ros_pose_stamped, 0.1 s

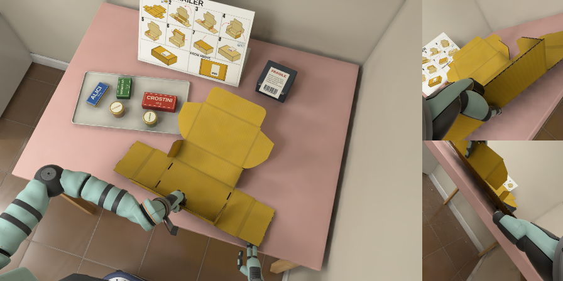R 450 -364 749, 29 11 -95, 88 35 31, 35, tips 46 76 57, 23 120 82, 4 129 86. L 504 -86 834, -5 -17 -98, -100 4 4, 0, tips 12 -34 104, 18 -43 104, 3 -44 103. Base. Camera 297 -293 2080, 35 16 -93, 41 -91 0
right_pose: {position: {x: 0.4497, y: -0.3639, z: 0.7488}, orientation: {x: 0.554, y: 0.818, z: 0.129, w: 0.088}}
right_gripper: {position: 0.0355}
right_thumb: {thumb_x: 0.0459, thumb_y: 0.0764, thumb_z: 0.0572}
right_index: {index_x: 0.0226, index_y: 0.1203, index_z: 0.0816}
right_middle: {middle_x: 0.0041, middle_y: 0.1286, middle_z: 0.0857}
left_pose: {position: {x: 0.5044, y: -0.0863, z: 0.8340}, orientation: {x: 0.690, y: -0.719, z: 0.044, w: 0.076}}
left_gripper: {position: 0.0000}
left_thumb: {thumb_x: 0.0124, thumb_y: -0.0342, thumb_z: 0.1040}
left_index: {index_x: 0.0178, index_y: -0.0432, index_z: 0.1038}
left_middle: {middle_x: 0.0030, middle_y: -0.0442, middle_z: 0.1034}
base: {forward: 0.0000, left: 0.0000, turn_left: 0.000}

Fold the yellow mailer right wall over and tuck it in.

right_pose: {position: {x: 0.4656, y: -0.3589, z: 0.7479}, orientation: {x: 0.555, y: 0.817, z: 0.129, w: 0.088}}
right_thumb: {thumb_x: 0.0468, thumb_y: 0.0765, thumb_z: 0.0572}
right_index: {index_x: 0.0218, index_y: 0.1205, index_z: 0.0813}
right_middle: {middle_x: 0.0046, middle_y: 0.1286, middle_z: 0.0859}
left_pose: {position: {x: 0.5047, y: -0.0853, z: 0.8323}, orientation: {x: 0.690, y: -0.719, z: 0.043, w: 0.076}}
left_gripper: {position: 0.0003}
left_thumb: {thumb_x: 0.0181, thumb_y: -0.0678, thumb_z: 0.0838}
left_index: {index_x: 0.0157, index_y: -0.0237, index_z: 0.0925}
left_middle: {middle_x: 0.0042, middle_y: -0.0352, middle_z: 0.0995}
